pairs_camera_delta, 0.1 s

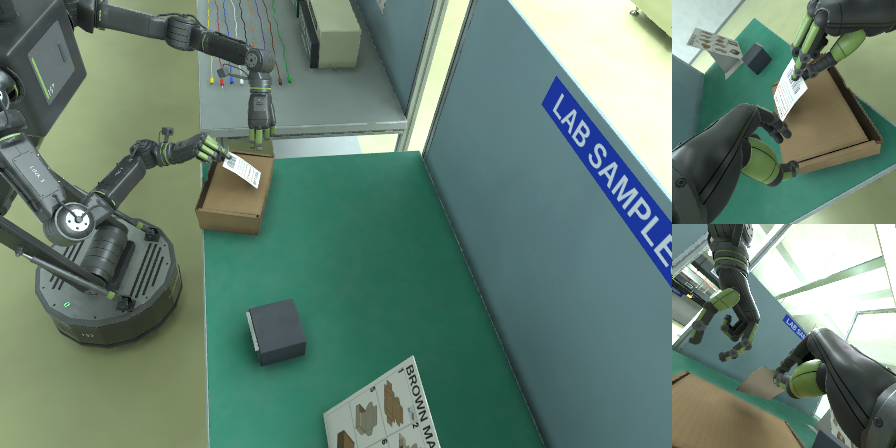R -301 -183 1351, 86 38 33, 50 -53 -68, 0, tips 16 40 124, 17 50 125, 6 45 63, -10 43 56, -22 42 51. L -234 -244 1437, -11 63 77, -10 -78 62, 34, tips 15 -23 124, 24 -72 126, 6 -72 125, -10 -40 66, -22 -39 59. Base. Camera 1117, 10 -63 -77

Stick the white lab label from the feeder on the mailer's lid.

R: position x=-6 y=+14 z=+18 rotation rx=-0.1 ry=-0.6 rz=+0.5 thumb thumb_x=+4 thumb_y=+9 thumb_z=-3 index index_x=+1 index_y=-8 index_z=-3 middle middle_x=+0 middle_y=+0 middle_z=+0 ring ring_x=+0 ring_y=-1 ring_z=+0 little little_x=+1 little_y=+0 little_z=+1 | L: position x=+0 y=-1 z=+1 rotation rx=-0.2 ry=+0.4 rz=-0.4 grip=+1 thumb thumb_x=+0 thumb_y=+0 thumb_z=+0 index index_x=+0 index_y=-1 index_z=-1 middle middle_x=+0 middle_y=+0 middle_z=+0 ring ring_x=+0 ring_y=+0 ring_z=+0 little little_x=+0 little_y=+0 little_z=+0 | base forward=+0 left=+0 turn_left=+0.0
